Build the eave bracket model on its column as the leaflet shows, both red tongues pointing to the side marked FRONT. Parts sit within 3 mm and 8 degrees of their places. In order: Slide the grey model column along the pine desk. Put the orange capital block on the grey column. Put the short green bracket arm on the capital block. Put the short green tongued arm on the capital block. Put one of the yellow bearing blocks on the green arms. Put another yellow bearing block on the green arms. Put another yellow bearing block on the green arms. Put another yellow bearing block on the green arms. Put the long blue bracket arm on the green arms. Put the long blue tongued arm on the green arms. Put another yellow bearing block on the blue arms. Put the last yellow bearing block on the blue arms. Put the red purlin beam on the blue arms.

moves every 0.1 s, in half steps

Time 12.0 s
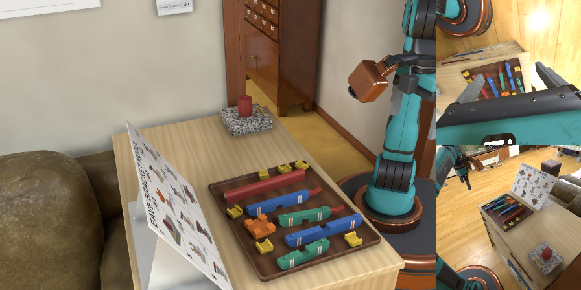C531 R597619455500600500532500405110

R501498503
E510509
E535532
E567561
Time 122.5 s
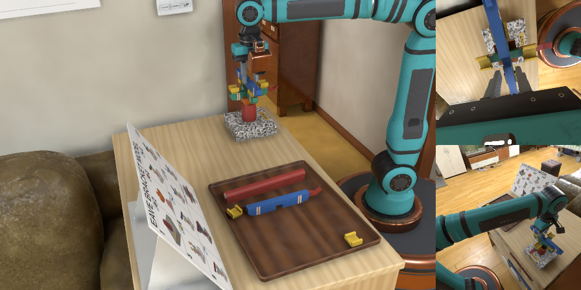C531 R516641581500600500596500527031

R505422454500504500500
R506438412500518500500
R509460378500534500500
R510482354500546500500
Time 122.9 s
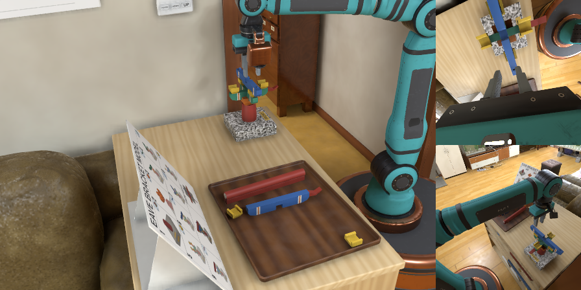C531 R516632567500600500599500516031

R510494345500554500500
R510504342498560500500
R511510342498566500500
R512516343498568500500
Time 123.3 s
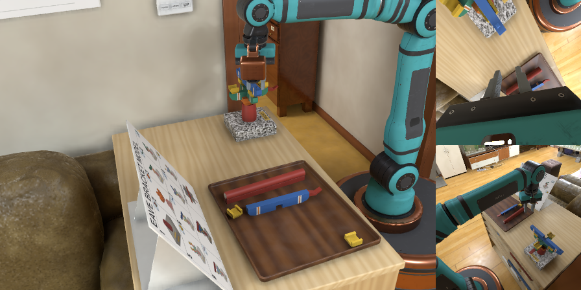C531 R518632541500600501598500481031

R511520343498570500500
R510528345498572500500
R510536346498574501500
R511542349498572501500
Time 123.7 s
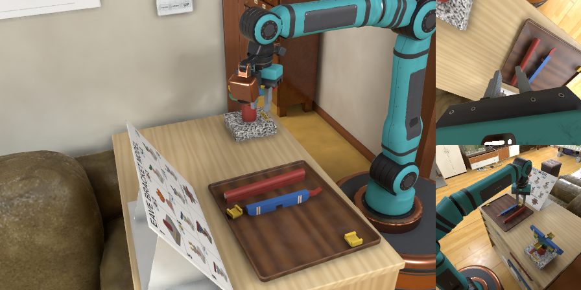C531 R519637515500600501582500443031

R510550351498570501500
R509560354498568501500
R509570360497566500500
R507584371497560500500
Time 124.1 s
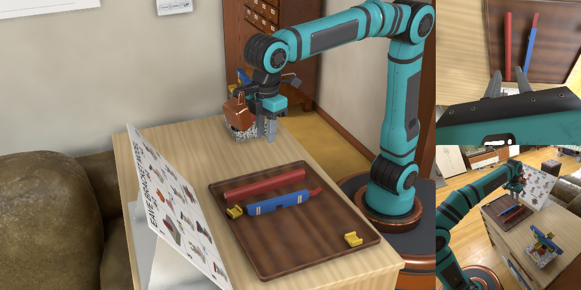C531 R520647491500600501555501416031

R507596384497554500500
R506602408497542501500
R505602431498530499500
R504592456
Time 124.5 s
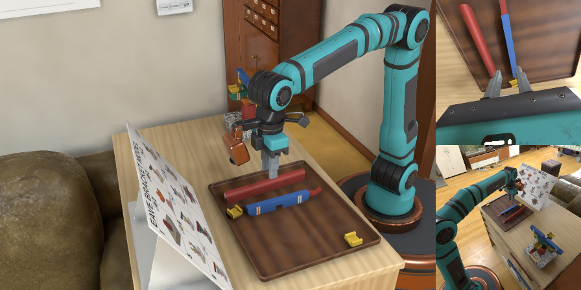C531 R521662477500600500535500406031

R503578475
R501558490499502502500
R503540497
R502522501
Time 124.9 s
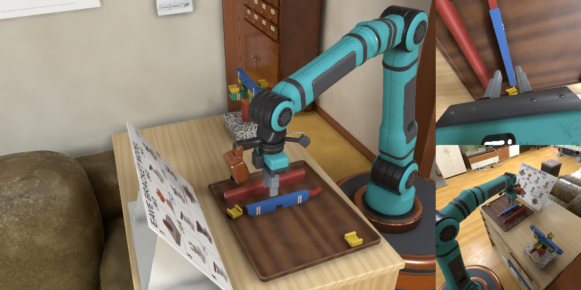C531 R522674473500600500532500405031

hold
hold
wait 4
R501498504
hold
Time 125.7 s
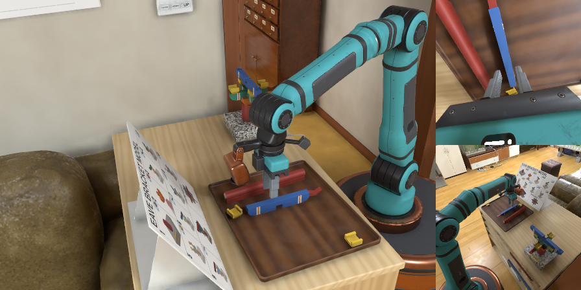C531 R521675473500600500532500405031

hold
hold
R499508502
R499522502498500499500
R499536502
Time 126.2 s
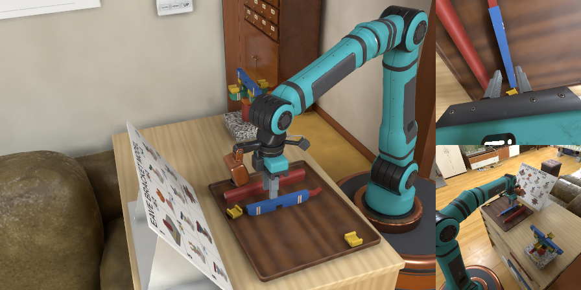C531 R521677473500600500532500405031

R501542503
R501540503
R501536503
R501524503
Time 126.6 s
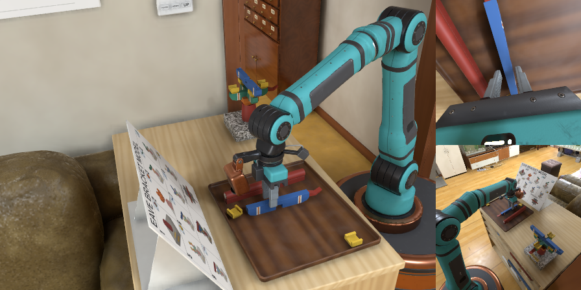C531 R521684473500600500532500405031

R501516503
hold
hold
hold
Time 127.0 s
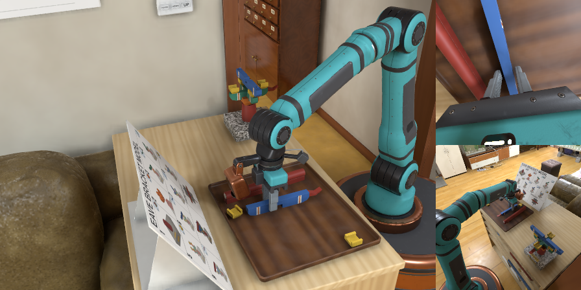C531 R521686473500600500532500405031

hold
R501498503500500500479
hold
hold
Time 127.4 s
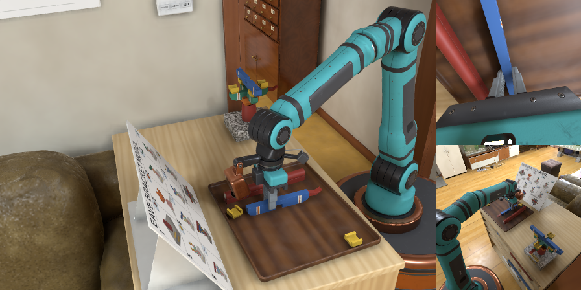C531 R521686473500600500532500405017

hold
R501484503
R501460503
R501424504
R501392509
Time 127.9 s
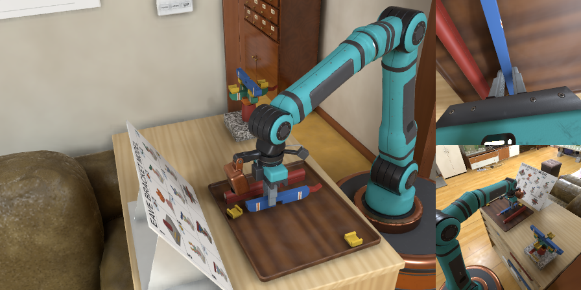C531 R521681474500600500532500405017

R499370523
R497360546
R494360572500502500500
R491368594
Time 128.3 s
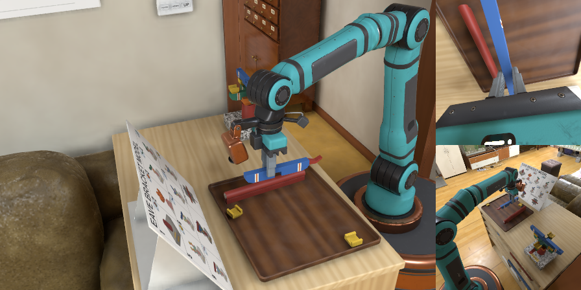C531 R521659479500600499532499405017

R489382613
R487398628502502501500
R485412640
R485426649502502501500
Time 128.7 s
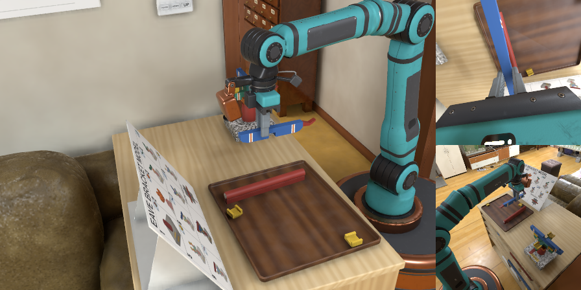C531 R518641499500600499531499405017

R486438653
R485450657500502500500
R484458661
R482466662503504499500
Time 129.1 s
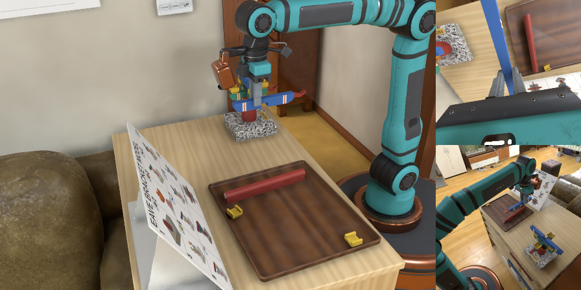C531 R516633521500600499530499405017

R482474664
R482482664
R484490664502502501500
R484498664
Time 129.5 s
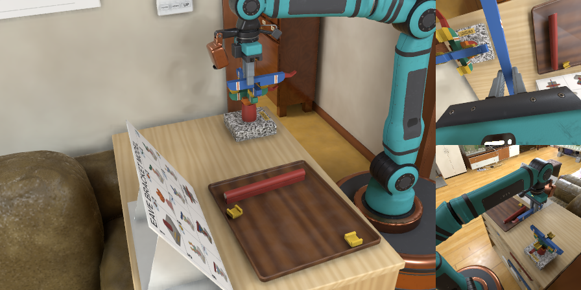C531 R513629548500600499529499404017

R485506656
R485516644
R487522623
R489528601
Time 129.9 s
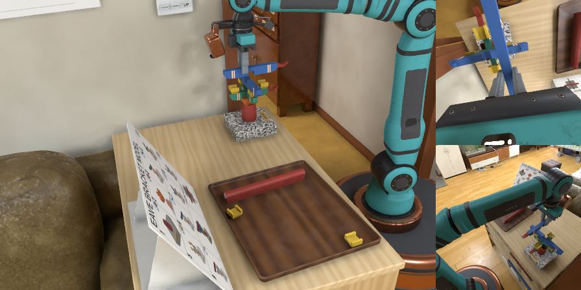C531 R510631576500600499528499404017

R493530573
R497530545
R500524523
R502514509
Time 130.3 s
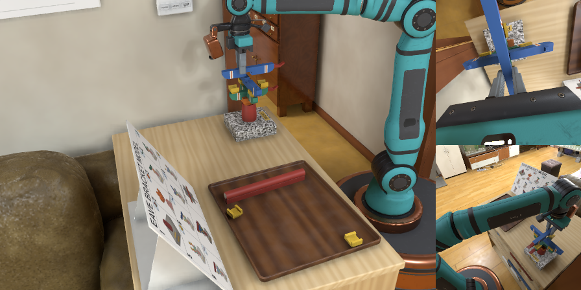C531 R508635585500600499528499404017

R501504502
hold
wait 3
R503498497
hold
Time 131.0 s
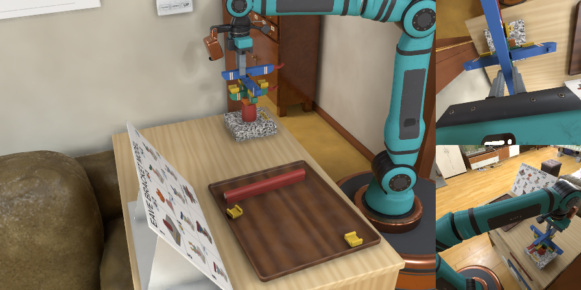C531 R508637586500600500528500404017

R503498497
hold
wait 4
R502506499
R502516499
